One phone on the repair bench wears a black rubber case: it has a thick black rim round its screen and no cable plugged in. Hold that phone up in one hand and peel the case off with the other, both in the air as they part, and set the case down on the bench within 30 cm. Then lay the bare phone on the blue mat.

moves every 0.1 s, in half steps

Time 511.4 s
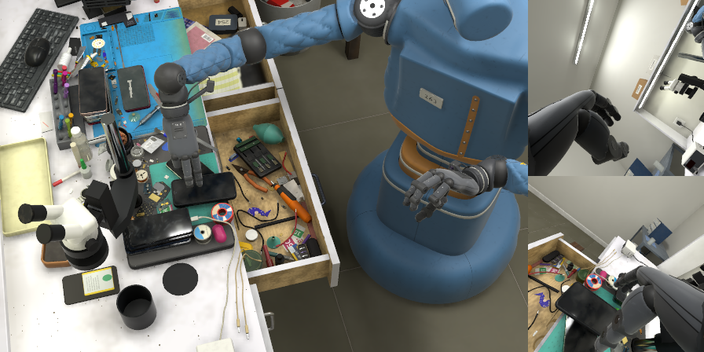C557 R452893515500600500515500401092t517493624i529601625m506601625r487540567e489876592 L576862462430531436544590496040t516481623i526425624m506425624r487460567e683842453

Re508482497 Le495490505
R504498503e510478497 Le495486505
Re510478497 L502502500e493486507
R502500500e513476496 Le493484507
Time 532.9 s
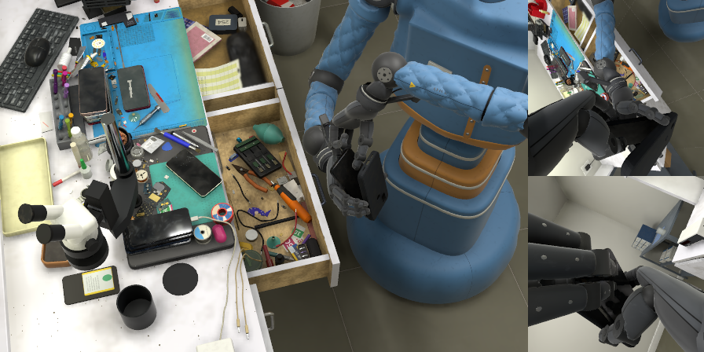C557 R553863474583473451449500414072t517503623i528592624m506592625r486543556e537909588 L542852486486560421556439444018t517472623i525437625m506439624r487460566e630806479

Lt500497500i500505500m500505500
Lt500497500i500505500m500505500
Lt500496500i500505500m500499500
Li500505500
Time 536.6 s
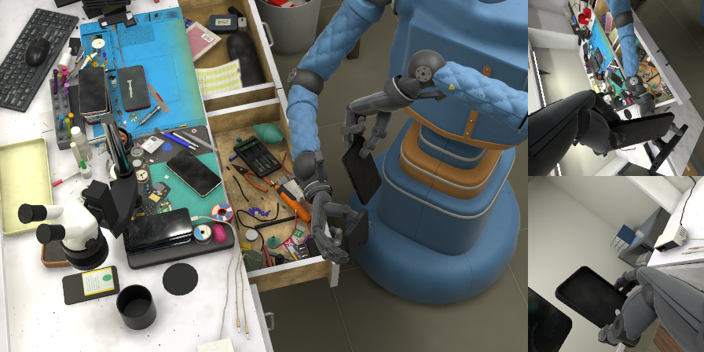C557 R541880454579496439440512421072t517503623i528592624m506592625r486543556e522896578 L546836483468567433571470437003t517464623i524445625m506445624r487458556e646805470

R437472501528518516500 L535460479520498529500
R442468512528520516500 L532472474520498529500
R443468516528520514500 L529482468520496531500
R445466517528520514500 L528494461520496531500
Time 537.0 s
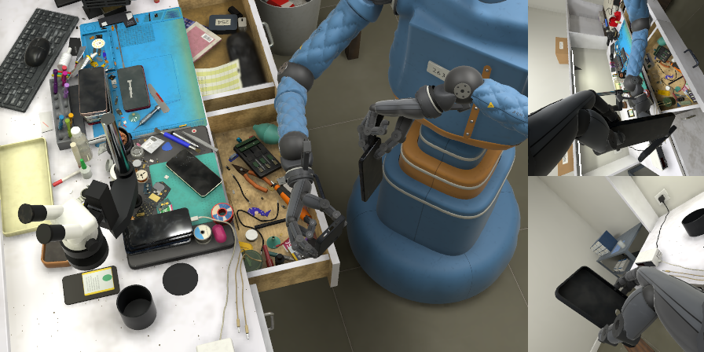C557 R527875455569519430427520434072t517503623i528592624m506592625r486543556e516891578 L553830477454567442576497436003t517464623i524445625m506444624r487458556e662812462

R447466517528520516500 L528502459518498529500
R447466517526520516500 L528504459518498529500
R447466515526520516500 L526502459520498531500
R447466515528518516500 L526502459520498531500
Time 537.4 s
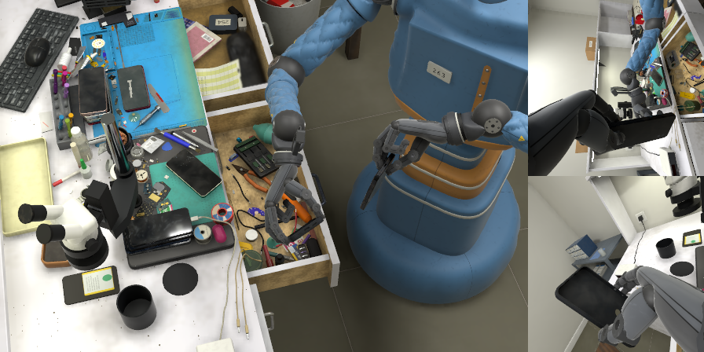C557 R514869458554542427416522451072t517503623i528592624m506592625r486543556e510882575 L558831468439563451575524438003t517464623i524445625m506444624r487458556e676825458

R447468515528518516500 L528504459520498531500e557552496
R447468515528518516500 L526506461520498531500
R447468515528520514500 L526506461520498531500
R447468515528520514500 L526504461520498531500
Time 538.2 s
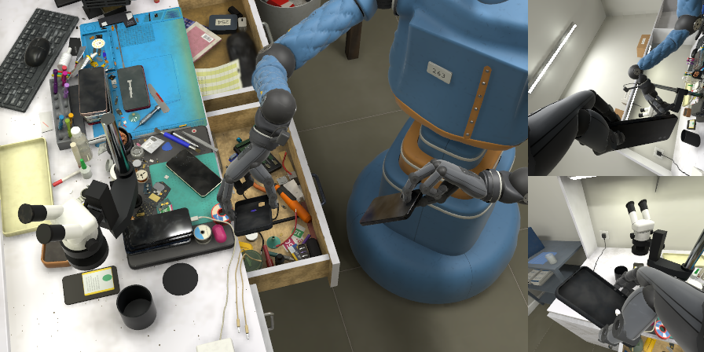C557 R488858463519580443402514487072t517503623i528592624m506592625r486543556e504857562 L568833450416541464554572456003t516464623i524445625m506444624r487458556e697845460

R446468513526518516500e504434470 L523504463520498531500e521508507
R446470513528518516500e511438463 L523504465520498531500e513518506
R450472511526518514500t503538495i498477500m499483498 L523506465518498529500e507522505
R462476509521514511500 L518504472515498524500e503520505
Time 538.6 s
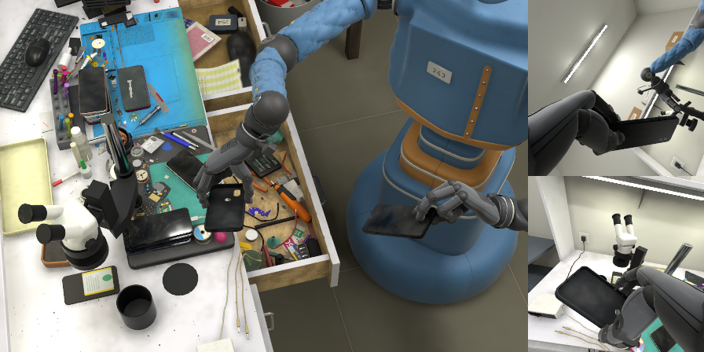C557 R475852466503591459400504503072t517503623i528592624m506592625r486543556e506844556 L573835441409526468536588468003t516464623i524445625m506444625r487458556e701849461

R475482509513510508500 L512500486510498516500e498514502
R487490508505506505500 L505498497505498507500
hold
L500496502500500502500t507469485i498520491m500515491r500499500
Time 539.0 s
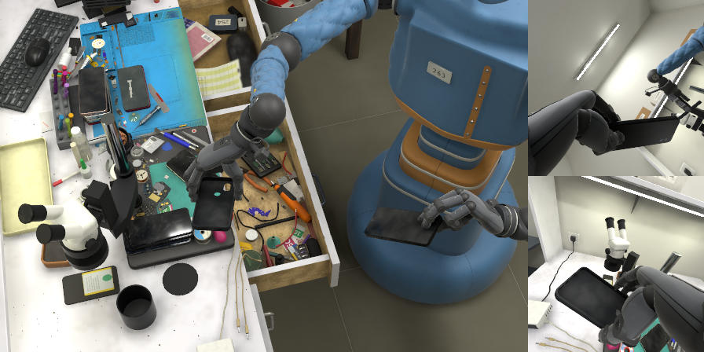C557 R471850467497593465400500508072t517503623i528592625m506592625r486543556e507840554 L575835438408521468530592473003t516464623i524445625m506444625r487458556e701851462

hold
hold
hold
hold
L499494506
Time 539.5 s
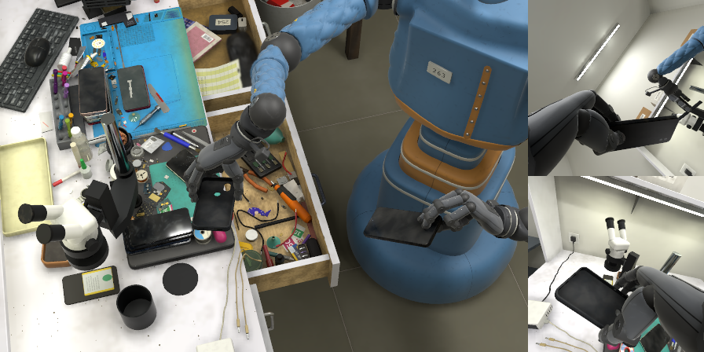C557 R472850467497593464400500507072t517503623i528592625m506592625r486543556e507840554 L575835438407520468529592473003t517464623i524445625m506444624r486457556e701851462

L497494508
hold
hold
hold
R502500502 L501498504
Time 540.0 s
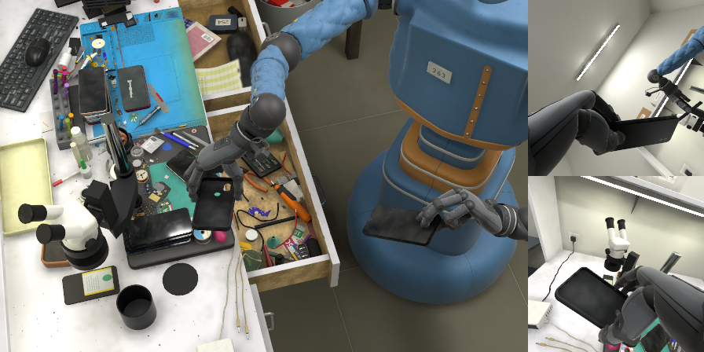C557 R472850467497593464400500508072t517503623i528592625m506592625r486543556e507840554 L574835439407520468529592473003t517464623i524445625m506444624r486457556e701851462

R502508502e506518489 L500506502e494522499
R502520500e506538483 L500518502e492546499
R500532500e505552480 L498532500502500500500e490564497
R500540500502500500500e501560482 L500538500e492570497
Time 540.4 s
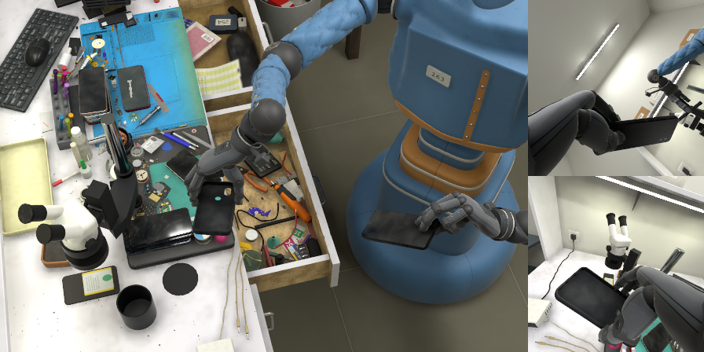C557 R471855467497593464400500507072t517503623i528592625m506592625r486543556e508847552 L574840438407520468530592473003t517464623i524445625m506444624r486457556e700860462

R500548502e498566484 L500546502e492574497
R502550502e498568486 L499548504e492570497
R502542502e498560486 L501540504e493562495
R500536502e496556485 L501534504e493558493
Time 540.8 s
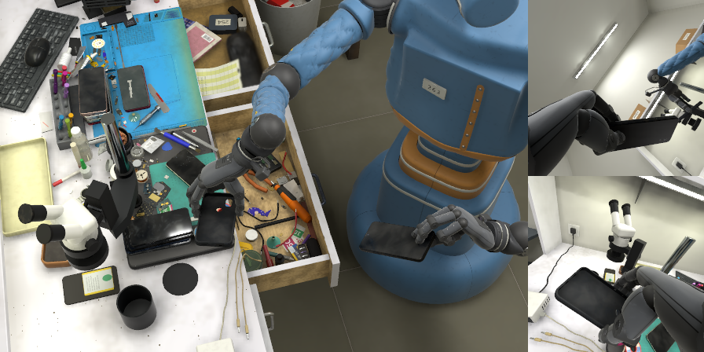C557 R471867466497594465400500507072t517503623i528592625m506592625r486543556e507862549 L574850438407520468529592474003t517464623i524445625m506444624r486457556e699875461

R500538502e496556485 L499536504e493558493
R500540502e496558485 L499540504e493558493
R502538502e496558485 L501538504500500500500e493558493
R502538502e496558483 L502538502e493560493
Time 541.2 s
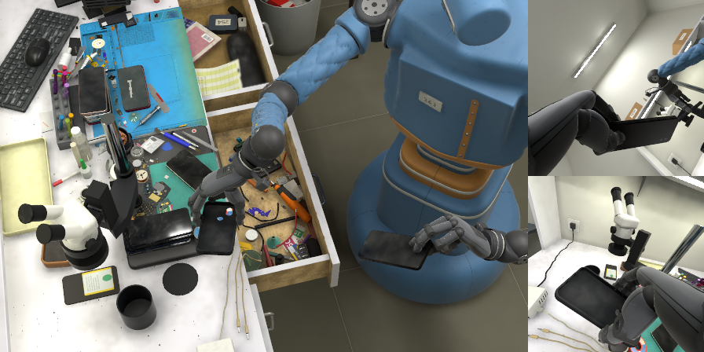C557 R471876466497594465400500508072t517503623i528592625m506592625r486543556e505875546 L574860438408521468530592474003t517464623i524445625m506444624r486457556e699889460

R502538502e496558483 L499536504e491558493
R502536502e496554483 L499534504e491556493
R502534502e496552483 L501532504e493554493
R502534502e496552483 L501534504e493552493
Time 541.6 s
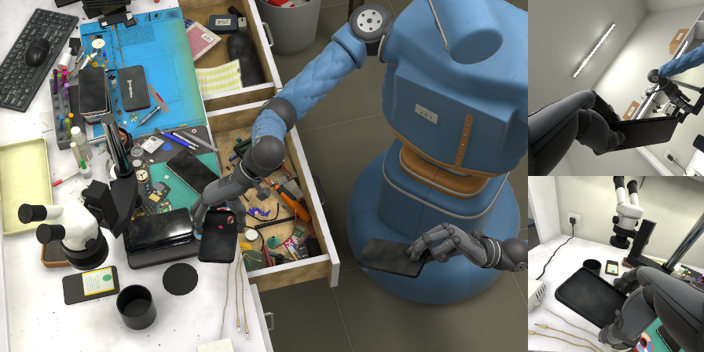C557 R471885466497594465400500507072t517503623i528592625m506592625r486543556e504888543 L574869438408521468530592474003t517464623i524445625m506444624r486457556e698902459

R501536504e496556483 L501536504e493552493
R501536504e499556482 L501534504e493554493
R502534502e492550487 L501534504e493552493
R502532502e471532502 L501532504e493550491
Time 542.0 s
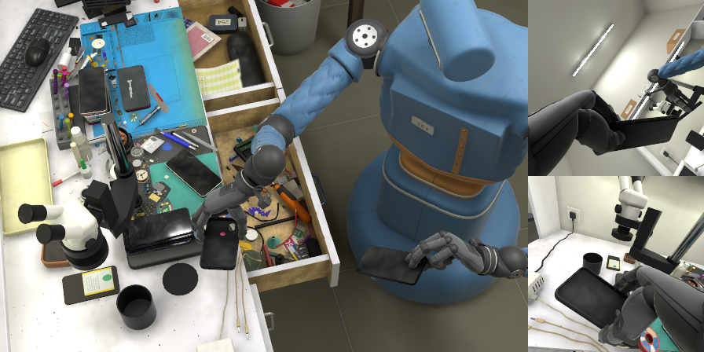C557 R471894466497594465400500507072t517503623i528592625m506592625r486543556e503900541 L574877438408521468530592474003t517464623i524445625m506444624r486457556e697914458

R501528504e458516514 L501528504e491550491
R501520506498500500500e460510515 L501520506500500502500e491546489
R501508506e471504508 L503510508e493530489
R501498504e487498504 L503498508498500502500e497512494
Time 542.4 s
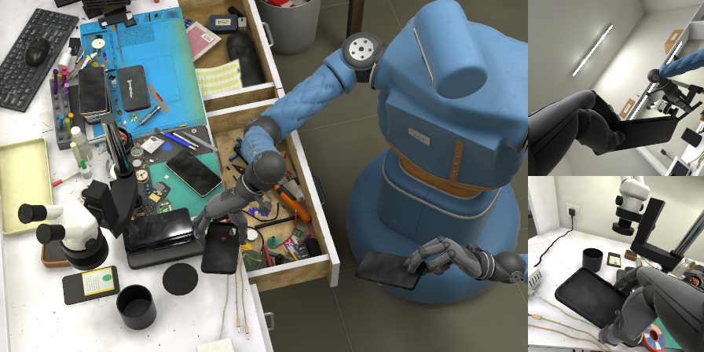C557 R471899467497594465400499508072t517503623i528592625m506592625r486543556e494903544 L574883439407520468529592474003t517464623i524445625m506444624r486457556e696924456

Le496500497
L502496502
hold
hold
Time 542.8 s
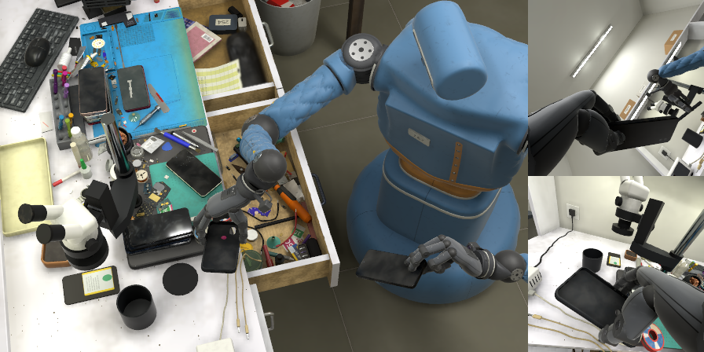C557 R472898467497593464400500508072t517503623i528592625m506592625r486543556e494902544 L574882439407520468529592473003t517464623i524445625m506444624r486457556e696924456

R491508489508500499500
R478518473516500498500
R467526459522500499500
R462532452527500498500
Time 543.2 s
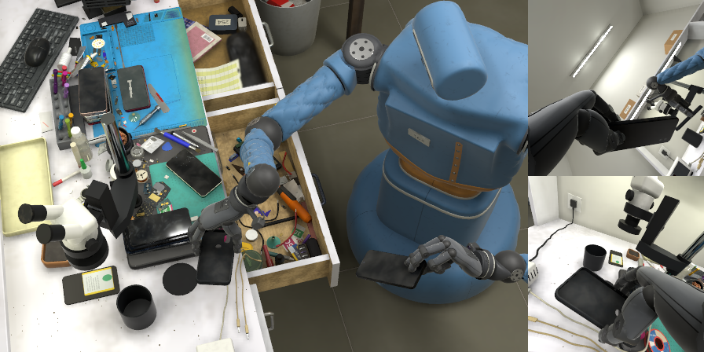C557 R467902461498597475400500507072t517503623i528592625m506592625r486543556e497898538 L574883439407520468529592473003t517464623i524445625m506444624r486457556e696924456

R466530457525498497500
R471528464520498499500
R472532470516500500500 L501496504
R479548475510500501500
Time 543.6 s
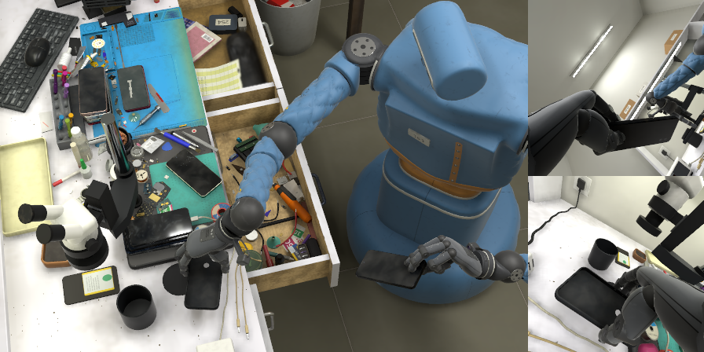C557 R460910453501600492400501507072t517503623i528592625m506592625r486543556e506888527 L574883439407520468529592473003t517464623i524445625m506444624r486457556e696924456

R486556482504500503500
R491548489
R497530495
R500512502
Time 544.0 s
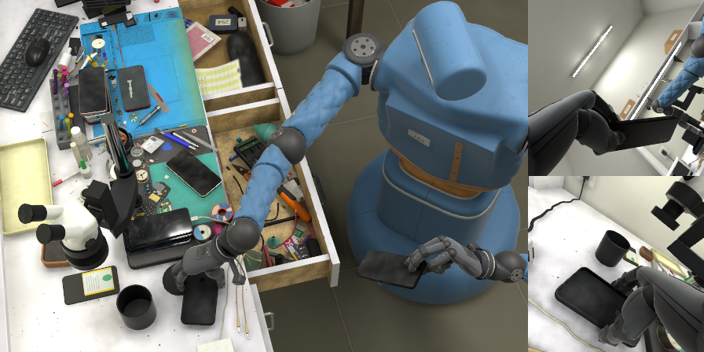C557 R458920449500600494400500507072t517503623i528592625m506592625r486543556e510889524 L574883439407520468529592473003t517464623i524445625m506444624r486457556e696924456

hold
R501496504
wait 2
R503498505
R503502505
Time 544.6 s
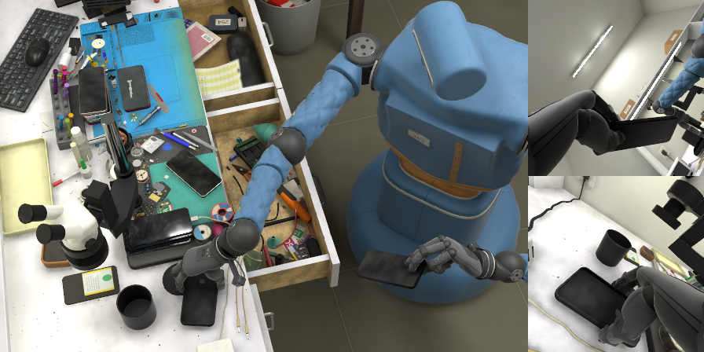C557 R458921449499600494400500507072t517503623i528592625m506592625r486543556e510889524 L574883439407520468529592473003t517464623i524445625m506444624r486457556e696924456

R501506506
R501506506
R503508506
R503512506
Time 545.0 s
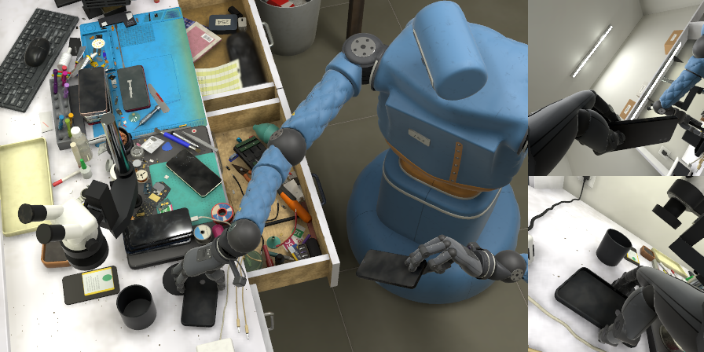C557 R458922449499600494400499507072t517503623i528592625m506592625r486543556e510890524 L574883439407520468529592473003t517464623i524445625m506444624r486457556e696924456

R501514506
R501514506
hold
hold
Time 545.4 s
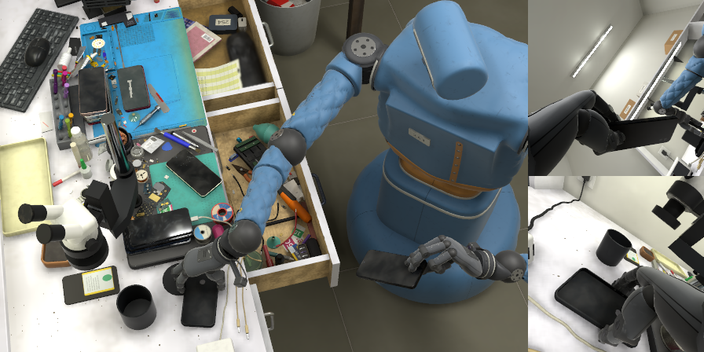C557 R458922449498600494400498507072t517503623i528592625m506592624r486543556e510891524 L574883439407520468529592473003t517464623i524445625m506444624r486457556e696924456

R501498504500500500500
hold
hold
hold
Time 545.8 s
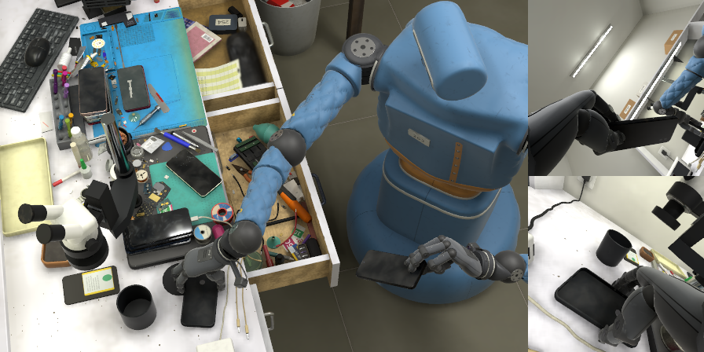C557 R457922449497600494400497507072t517503623i528592625m506592624r486543556e510891524 L574883439407520468529592473003t517464623i524445625m506444624r486457556e696924456

R501496504500500500500
hold
hold
R503496506
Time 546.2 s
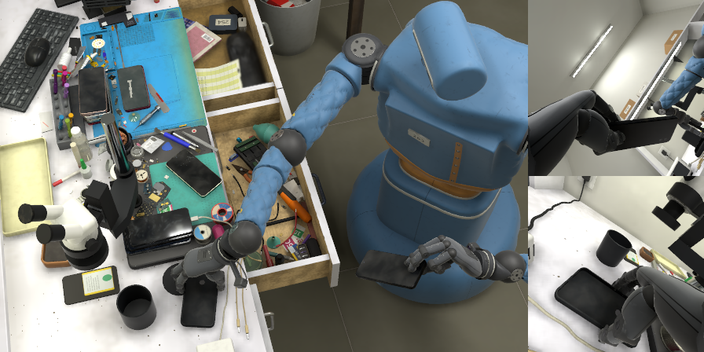C557 R457922449497600495400497507072t517503623i528592625m506592625r486543556e510890524 L574883439407520468529592473003t517464623i524445625m506444624r486457556e696924456

R503498506t503533496i499481499m499486499
Rt501514500i500492500m500494500
Rt500499500i500501500m500501500
Rt500499500
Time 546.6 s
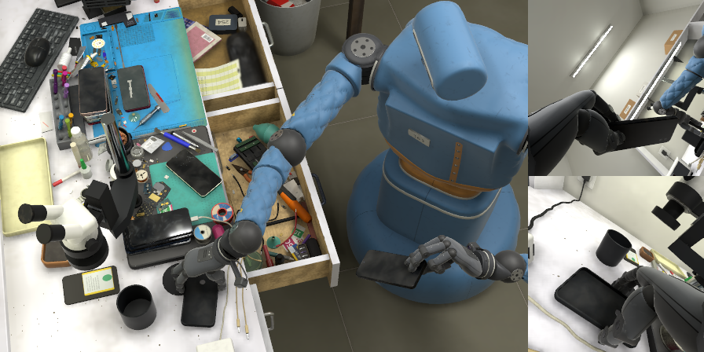C557 R458922449497600495400497507076t517501623i528593625m506593625r486543556e510891524 L574883439407520468529592473003t517464623i524445625m506444624r486457556e696924456

Rt500499500i500502500m500502500
Rt500499500i500502500m500502500
Rt500496500i500504500m500505500r500500501
Rt500492500i500505501m500509500r500499505 Li498521490
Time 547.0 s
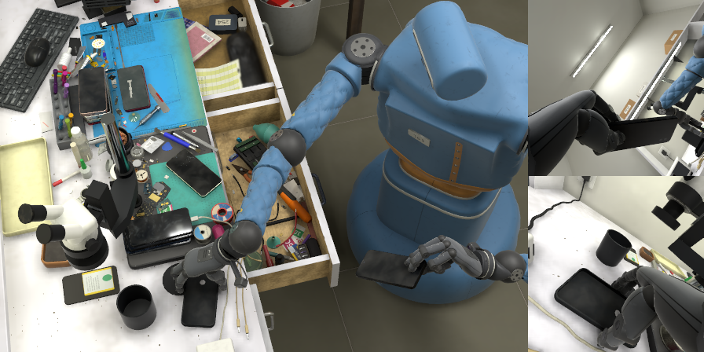C557 R457922449497600495400497507083t516497623i528597625m506597625r486543557e510891524 L574883439407520468529592473003t517464623i524445625m506444624r486457556e696924456

Rt500495500i500504500m500508500r500497506
Ri500501500m500504500r500498507
Ri500499500m500499500r500499505
Rt500501501m500496500r500500504
